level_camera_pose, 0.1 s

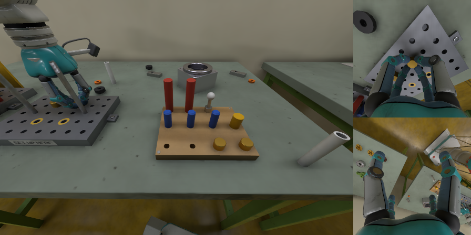R 491 -166 5, 1 100 -1, -95 1 31, 126, tips 0 -73 123, 72 0 123, 0 72 123, -72 0 123. L -262 171 263, 0 100 1, 100 0 -1, 17, tips 0 16 122, 15 0 123, 0 -15 123, -15 0 123. Base. Camera 1030, 0 66 75, 100 0 0
R623458251501600499405501531126t500500500i500500500m500500500r500500500 L434543316500600501600500499017t500500500i500500500m500500500r500500500 B500500500

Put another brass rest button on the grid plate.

L434543316500600501600500499002t500493497i489500495m500511495r511500495
